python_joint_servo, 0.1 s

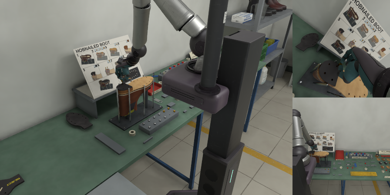R joints -19 48 -16 119 -10 -25 23, 523 45 252, 4 0 -100, 100 0 4, 1, tips 18 34 106, 18 57 108, 7 44 67, -10 42 60, -21 40 55. Torso joints 939. Base. Camera -424 847 846, 60 -63 -49, -73 -69 0
arm.servo_j([-0.338, 0.842, -0.285, 2.076, -0.179, -0.441, 0.405])
arm.gripper.move(0.001)
arm.move_thumb(0.018, 0.034, 0.106)
arm.move_index(0.018, 0.057, 0.108)
arm.move_middle(0.007, 0.044, 0.067)
arm.move_ring(-0.010, 0.042, 0.060)
arm.move_little(-0.021, 0.040, 0.055)
torso.move(0.939)
base.move(0.000, 0.000, 0.000)

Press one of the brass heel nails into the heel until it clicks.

arm.servo_j([-0.338, 0.859, -0.284, 2.071, -0.175, -0.451, 0.404])
arm.gripper.move(0.000)
arm.move_thumb(0.018, 0.037, 0.105)
arm.move_index(0.019, 0.054, 0.107)
arm.move_middle(0.006, 0.043, 0.067)
arm.move_little(-0.021, 0.040, 0.054)
